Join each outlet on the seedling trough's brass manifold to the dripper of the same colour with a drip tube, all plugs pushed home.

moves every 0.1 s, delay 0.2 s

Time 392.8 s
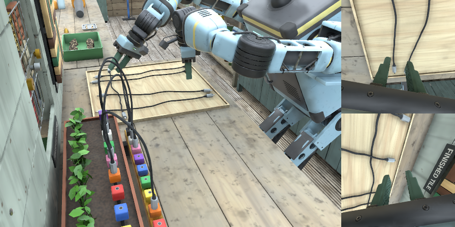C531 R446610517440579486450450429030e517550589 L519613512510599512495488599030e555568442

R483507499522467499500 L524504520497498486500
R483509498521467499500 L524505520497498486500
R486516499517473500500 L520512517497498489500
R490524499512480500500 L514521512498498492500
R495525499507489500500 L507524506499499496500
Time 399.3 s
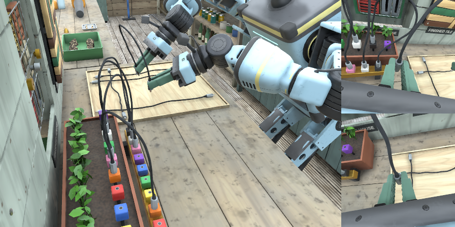C531 R473596486434570472461500592013e525540574 L486588443410544501501500600013e597575398

B502516507
B502521509
B503524511
B503527513
B504531514
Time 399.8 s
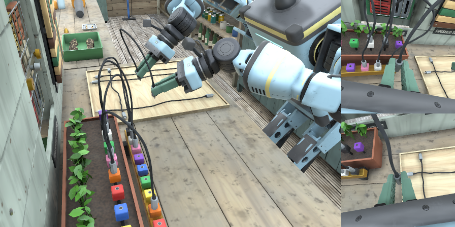C531 R475596474435570471459500591013e525540565 L489588431410544499499500600013e601575391

B504534515
B504535516
B504536517
B504537517
B504537517
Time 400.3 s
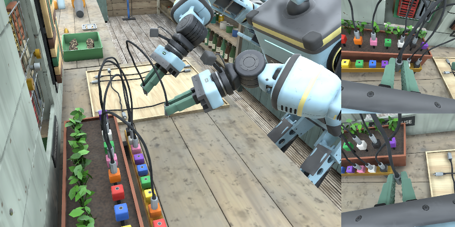C531 R483596448437570467454500589013e527540543 L499588405410544494493500600013e613575373

B504536516
B504536516
B504534515
B504532515
B504529513
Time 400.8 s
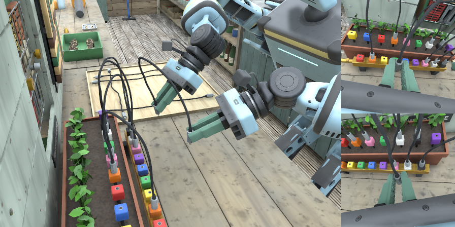C531 R494596416439570463448500585013e532540511 L513588375411544487486500599013e630575348

B503526512
B502522510
B502518508
B502514506
B501509504
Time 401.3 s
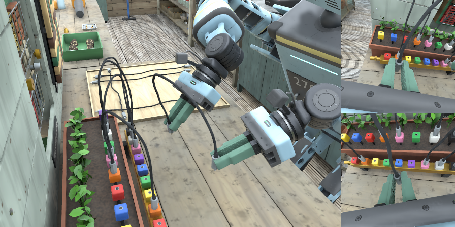C531 R501596398441570461445500583013e535540496 L522588358412544484482500598013e639575337

hold
hold
hold
hold
hold
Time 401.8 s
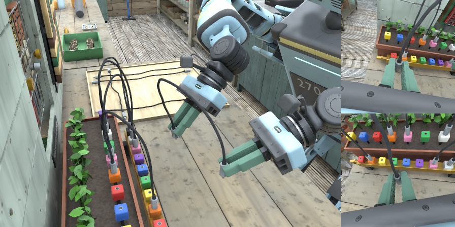C531 R503596394441570460444500583013e537540491 L524588354412544483481500598013e643575333

hold
hold
R496502500499500501500 L489501498
R491505498498500502500 L476502496
R486508497498500504500 L462503494
